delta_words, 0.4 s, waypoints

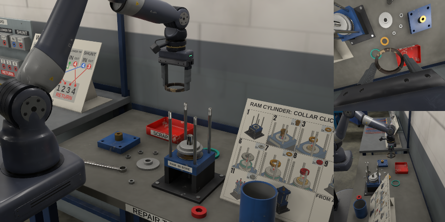R 25 414 1310, 0 100 -1, -81 0 58, 78. Base. Camera 665, -1 36 93, 100 2 0

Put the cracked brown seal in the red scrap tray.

R left 20 down 82 away 119 tipaway 1 cw 1 close 14 B500500500
